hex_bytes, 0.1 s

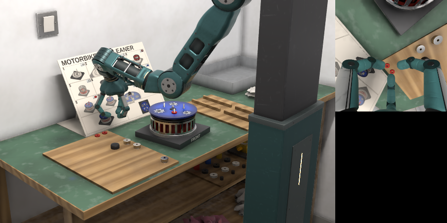R -191 664 1691, 1 100 -1, -28 0 -96, 30, tips 0 -24 136, 20 12 136, -20 12 137. Base. Camera 1541, 0 36 93, 100 0 0

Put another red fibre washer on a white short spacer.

77B8128877F68037FBCB0800800800800800800800800800800800800
